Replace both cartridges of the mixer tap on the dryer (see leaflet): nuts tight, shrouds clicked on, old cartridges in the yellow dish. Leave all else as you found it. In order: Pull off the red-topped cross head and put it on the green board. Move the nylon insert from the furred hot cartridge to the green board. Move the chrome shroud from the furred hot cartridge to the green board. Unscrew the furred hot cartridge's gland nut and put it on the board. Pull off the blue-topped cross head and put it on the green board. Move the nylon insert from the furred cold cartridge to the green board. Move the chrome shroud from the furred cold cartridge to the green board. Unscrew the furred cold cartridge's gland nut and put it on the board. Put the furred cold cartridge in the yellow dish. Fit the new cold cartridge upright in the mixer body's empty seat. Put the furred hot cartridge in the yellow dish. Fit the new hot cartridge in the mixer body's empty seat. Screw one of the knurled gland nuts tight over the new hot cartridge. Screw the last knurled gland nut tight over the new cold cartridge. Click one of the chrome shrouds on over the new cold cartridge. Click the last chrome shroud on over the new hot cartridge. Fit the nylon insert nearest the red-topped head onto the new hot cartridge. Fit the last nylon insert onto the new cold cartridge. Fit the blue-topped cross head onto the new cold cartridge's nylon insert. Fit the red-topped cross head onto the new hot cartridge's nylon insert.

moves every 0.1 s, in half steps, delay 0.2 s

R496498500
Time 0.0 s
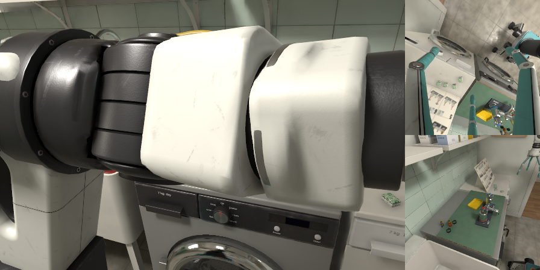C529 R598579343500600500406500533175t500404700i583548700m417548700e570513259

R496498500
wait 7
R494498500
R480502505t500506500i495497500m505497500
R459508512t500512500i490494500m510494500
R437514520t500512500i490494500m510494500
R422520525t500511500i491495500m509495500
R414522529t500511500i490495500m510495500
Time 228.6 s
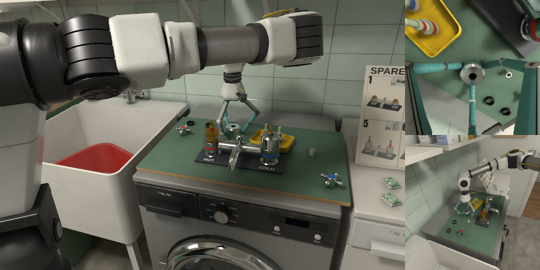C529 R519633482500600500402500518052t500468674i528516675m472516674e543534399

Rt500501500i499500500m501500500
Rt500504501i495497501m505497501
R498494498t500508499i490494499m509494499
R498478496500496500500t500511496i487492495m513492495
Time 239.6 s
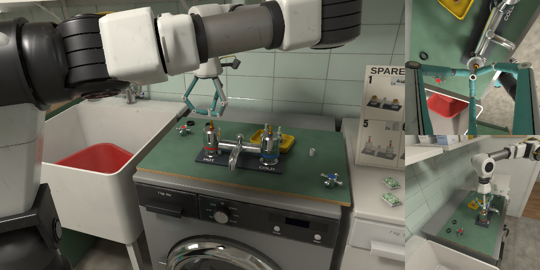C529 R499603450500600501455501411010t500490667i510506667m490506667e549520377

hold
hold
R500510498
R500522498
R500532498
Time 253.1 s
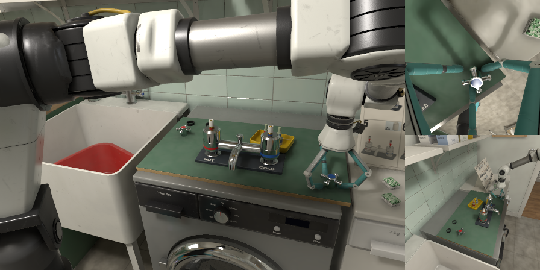C529 R577638405500600500495500400040t500474667i523513667m477514667e546519333

Rt500505500i496498500
R498498500t500505500i496498500m504498500
Rt500505500i496498500m504498500
Rt500505500i496498500m504498500
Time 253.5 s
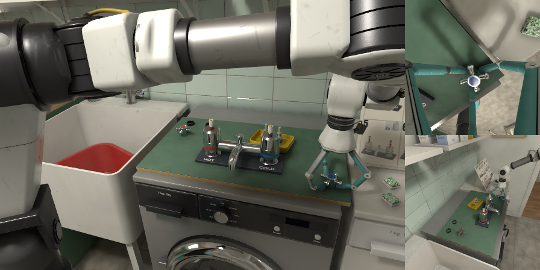C529 R577638404500600500495500400029t500480667i518511667m481511667e546519333

Rt500505500i496498500m504498500
Rt500501500i500499500m500499500
Rt500502498i497498498m503498498
R496496500t500504496i494496496m506496496
R496482500500498500500t500506496i492495496m508496496e500506498
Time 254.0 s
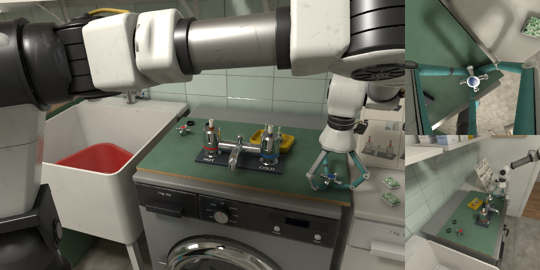C529 R577638404500600500495500400022t500485668i516509668m484509668e546519333

R496460502i493496496e498496496
R490434507500494500500t500505498m506496497e495486490
R481414513500488500500e494474494
R466402526500482500500e494472496
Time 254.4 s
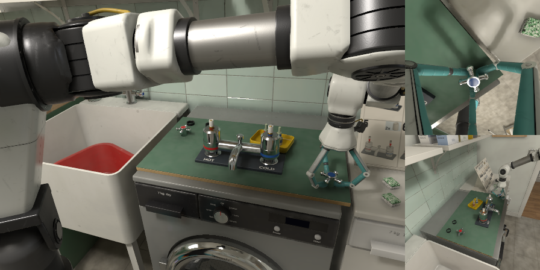C529 R576635404500600500496500400020t500485666i515508667m486509666e545517331

R454398537500478500500m507497497e498474506
R441404548498476500500e501476516
R430414558498472500500e506482528
R422428565498472500500
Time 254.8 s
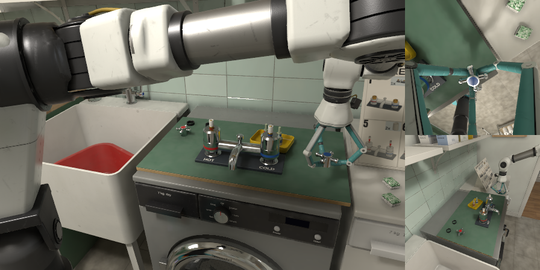C529 R571618409500600501507501400020t500485666i515508667m485508667e543511329

R417438571500472502500
R413452573500474502500
R413462573500476502500
R420478567500482500500e516512559
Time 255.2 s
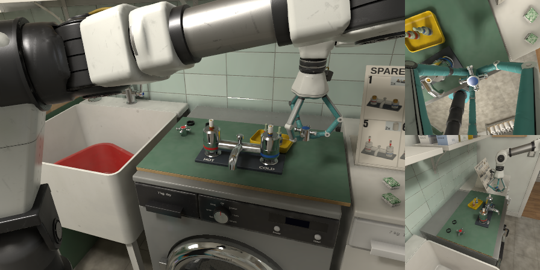C529 R557605421500600500524500403020t500486666i515508667m485508667e545508336

R432490556500486500500e515516555
R454506539e511516543
R471516522500494500500e508514531
R485514509
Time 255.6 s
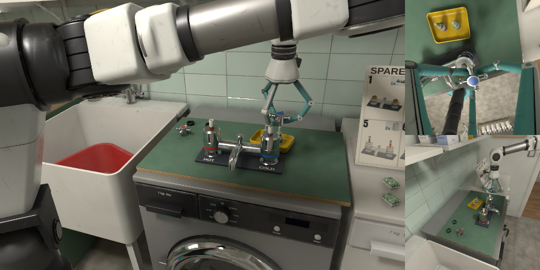C529 R544602432500600500534500406020t500486666i515508667m485508667e547510345

hold
hold
hold
hold
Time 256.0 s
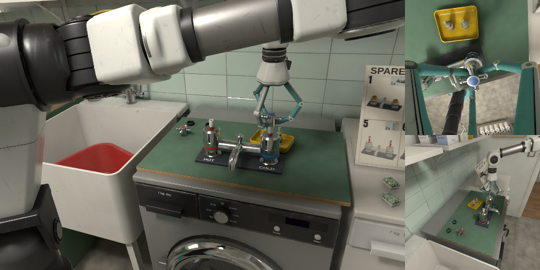C529 R542605434500600500536500407020t500486666i515508667m485508667e548511347

hold
hold
R498498498
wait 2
R498506498
R498516498
R498524498t500504499i492497497m508497496
R498528498
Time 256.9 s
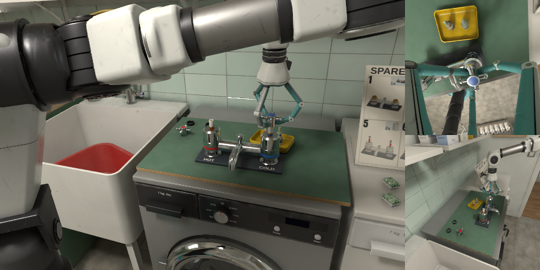C529 R542605434500600500536500407020t500486666i515508667m485508667e548511347

R498528498
R498524498
R498516498
hold
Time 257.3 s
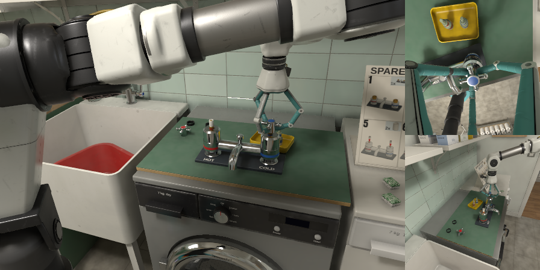C529 R542611434500600500536500407020t500485667i514508667m485508667e548511349

hold
hold
R498502496t500502499i496499499m504499499
Rt500499500i500500501m501500500
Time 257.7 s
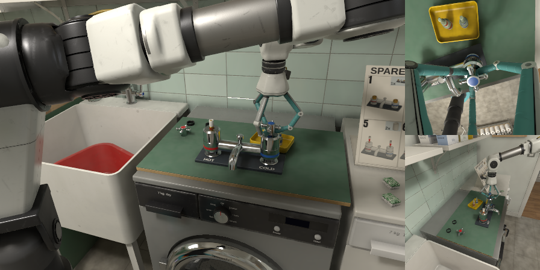C529 R542612434500600500536500407020t500485667i515509667m485508666e548512349

R498500498i501500500m499500500
R498500500t500499500i501501500m499501500
R496500504t500498500i502501500m498501500
R494498506t500497500i503502500m498502500
R493498510t500490500i507504500m492505500
R493494512t500489500i509505500m491505501
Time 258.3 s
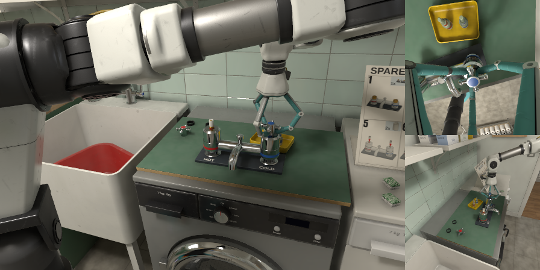C529 R542612435500600500536500407026t500482667i517510667m483510666e548512350

R494476508i507504500
R494458504m497501501
R492450504e500502496
R483452509
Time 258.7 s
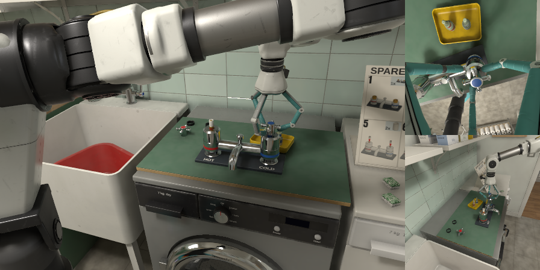C529 R541609436500600500536500407046t500471667i526515667m474515667e548511350

R462462528
R439474546500498500500
R416486563
R403494572500496500500
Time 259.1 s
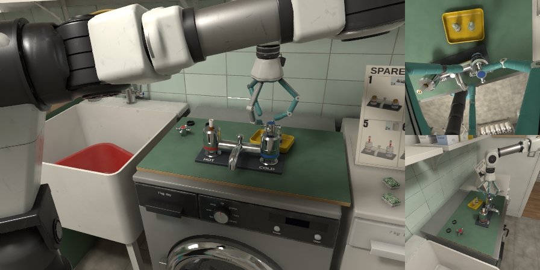C529 R536602441500600500536500407046t500471667i526515667m474515668e549512354

R395502578500496500500
R393506580500494500500
R395512580500494500500
R395516578500494500500
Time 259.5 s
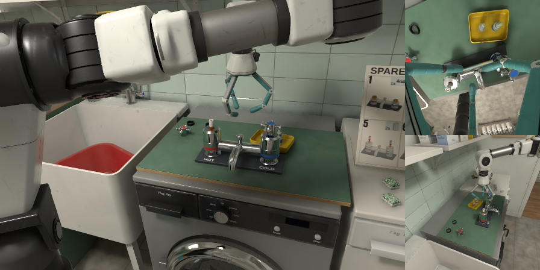C529 R518602454500600500539500408046t500471667i526515667m474515668e549518371

R395520578502494500500
R395524576502494500500
R397530576502494500500
R399536574500494500500
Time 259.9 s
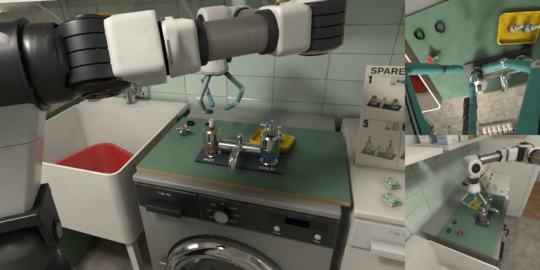C529 R500606468500600500542500409046t500471667i526515667m474515668e545528392

R401542572e450548599
R406550570502496500500
R414560563502496500500
R429568552502496500500
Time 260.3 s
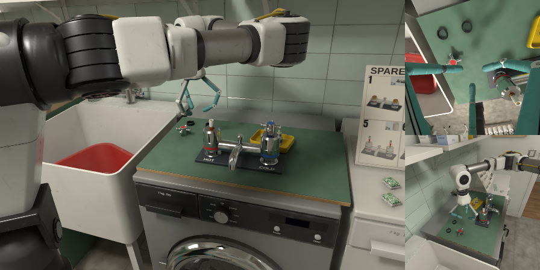C529 R482614482500600499545499411046t500471667i526515667m474515668e536537412

R452568533
R473558516502498500500
R490538503
hold
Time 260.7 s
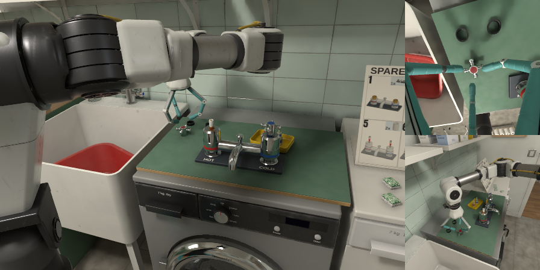C529 R472626490500600499546499411046t500471667i526515667m474515668e528544421

hold
hold
R498496498
hold
hold
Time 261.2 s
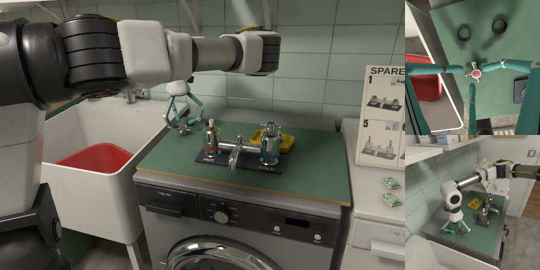C529 R472629490500600500547500412046t500471667i526515667m474515668e528545421

R496510498500502500500
R496524498500504500500
R496536498
R498538498
R500536494
R503528490
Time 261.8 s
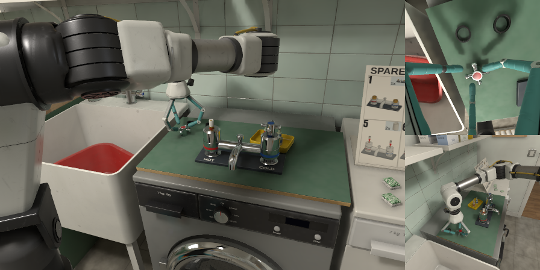C529 R472633490500600500545500411046t500471667i526515667m474515668e527547422

R502514492
R500504494
hold
R498498498
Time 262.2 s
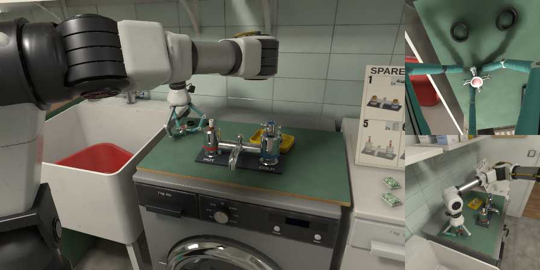C529 R472638489500600500545500411046t500471667i526515667m474515668e527548421

hold
Rt500502500i498499500m503499500
R500498492t500504500i496498500m505498500
R503496488t500504500
R503496488t500504500i496498500m504497500
Rt500504500i496497500m504497500
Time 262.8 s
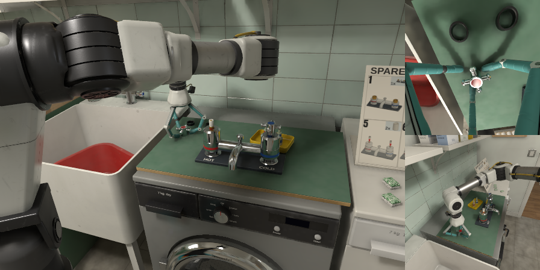C529 R472638489500600500545500411040t500474667i523514667m478513667e528547421

Rt500504500m504497500
Rt500504500i496498500m504498500
Rt500504500i496498500m504498500
Rt500504500i496498500m504498500
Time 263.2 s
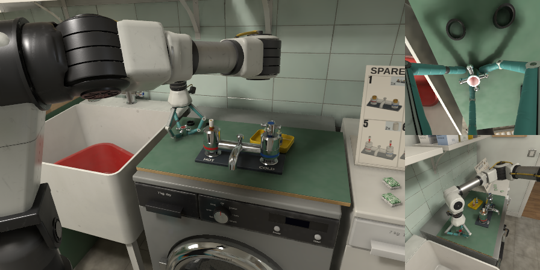C529 R473638488500600500545500411029t500479667i519511667m483510667e528547420

Rt500504500i496498500m504498500
Rt500504501i501500500m500501500
Rt500500501i499500499m501500499
R500496498t500502499i496498498m504498498
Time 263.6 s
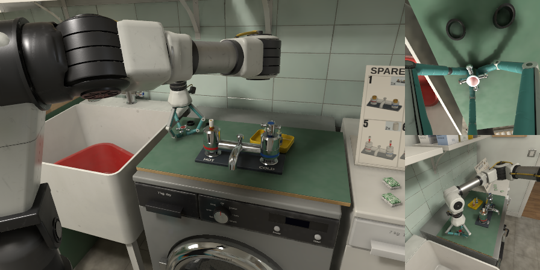C529 R473638488500600500545500411022t500484667i516509668m486508668e528547420

R500482498t500504496i492496496m507495496
R500460496t500506496i491495496m509495496
R503432488
R511412479m508496496
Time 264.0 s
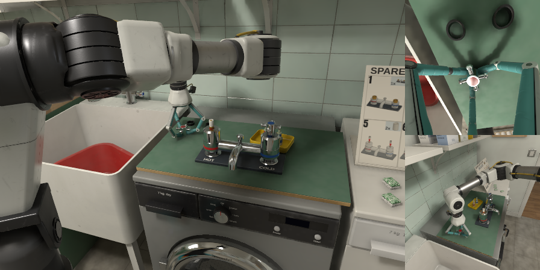C529 R473636488500600500545500411020t500484666i515509667m486508667e529546420

R522400463
R531398448500502500500
R542404434
R549414423
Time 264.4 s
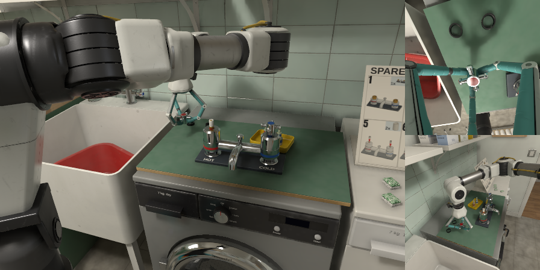C529 R477620483500600500545501411020t500484666i515509667m487508667e534540414

R555428415498502500500
R558438409
R560450405498502500500
R562462404
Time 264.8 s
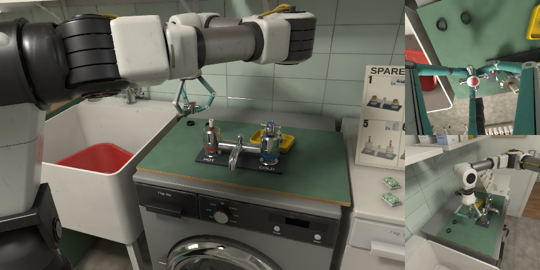C529 R486606469500600501544501410020t500485666i515509667m487508667e543531399

R558478411
R549490425e520464409
R531506448
R518516469500502500500
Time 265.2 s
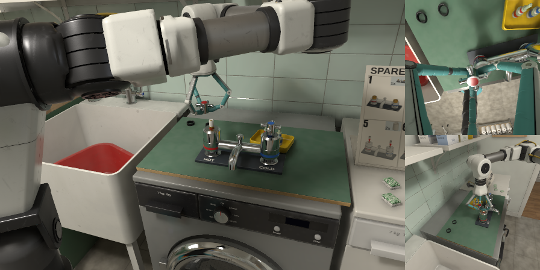C529 R497602453500600500543500410019t500485666i515509667m487508667e548522381

R507516484
hold
hold
hold
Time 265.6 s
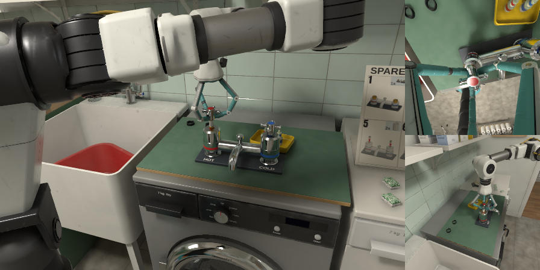C529 R500605449500600500543500410019t500485666i515509667m487508667e549521376

R498506498
R498516498
R498524498
R498526498
R498526498
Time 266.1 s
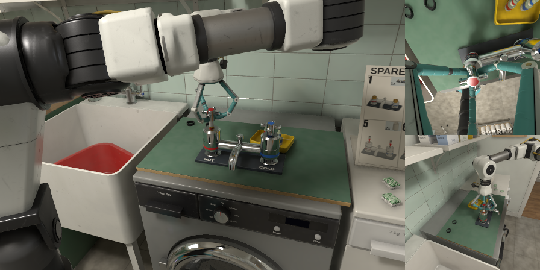C529 R500607449500600500543500410019t500485666i515509667m486508667e549521376

R498524498
R498516498
hold
hold
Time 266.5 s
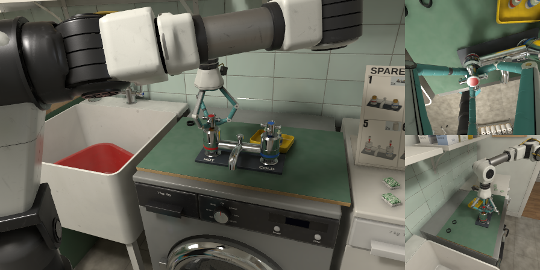C529 R500612449500600500543500410020t500485666i515509667m486508667e549521377

hold
Rt500502499i496498499m504498499
R498496498t500501500i499500500m501500500
Rt500499500i501500500m499500500
R498498500t500498500i502501500m499501500
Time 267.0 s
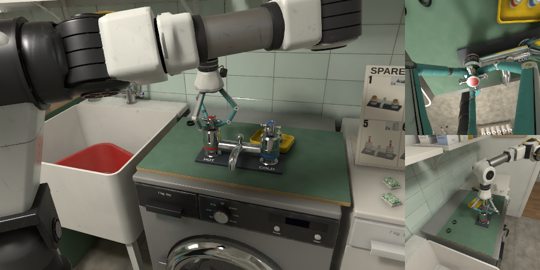C529 R499612449500600500543500410020t500484666i515509667m486508667e549521377

R496498502t500497500m498501500
R496498506t500497500i502501500m498501500
R494496508t500492500i507504500m492505500
R493494510t500487506i511506507m485508505
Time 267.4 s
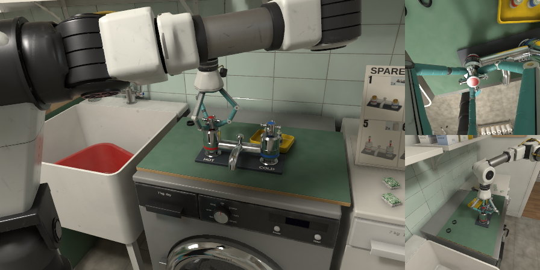C529 R499612450500600500543500410026t500481667i517510667m483510668e549521378

R494474506t500483522i515508523m482510521
R496448502t500486529i514508530m491505527
R496416496i510506522m491506524
R495396490t500495510i506503510m496503512
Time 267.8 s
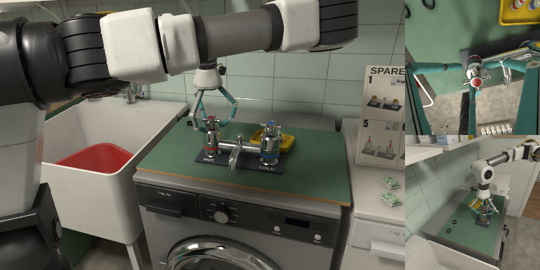C529 R499608452500600500543500410067t500462688i534520689m464520687e549522379

R491386479t500494504
R486386465
R479396447e504496470
R474410432
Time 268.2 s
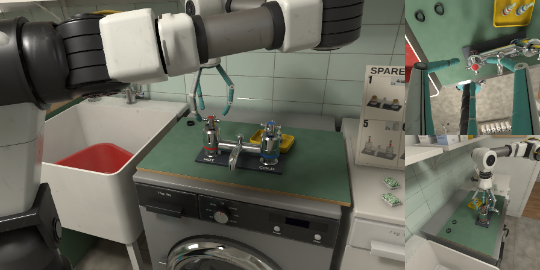C529 R498590449500600501543501410080t500454699i540523699m460523699e549520376

R474432428
R476454436
R482474459
hold
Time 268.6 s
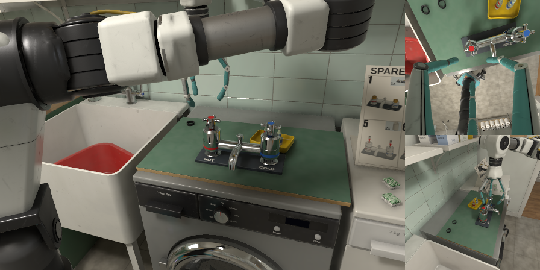C529 R494577437500600501543501410080t500454699i541523699m460523699e550519370

R496496494
hold
hold
hold
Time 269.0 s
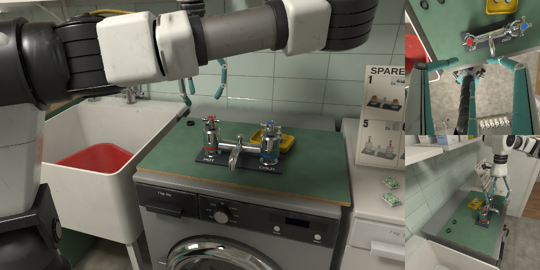C529 R493575435500600500543500410080t500454699i541523699m460523699e550519369

hold
hold
hold
hold
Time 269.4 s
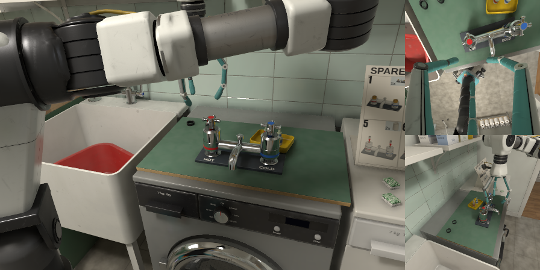C529 R493575435500600500543500410080t500454699i541523699m460523699e550519369

hold
hold
hold
hold
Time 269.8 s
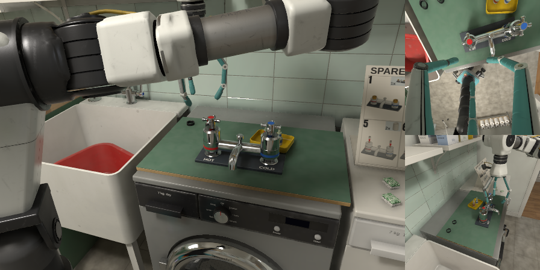C529 R493575435500600500543500410080t500454699i541523699m460523699e550519369

done
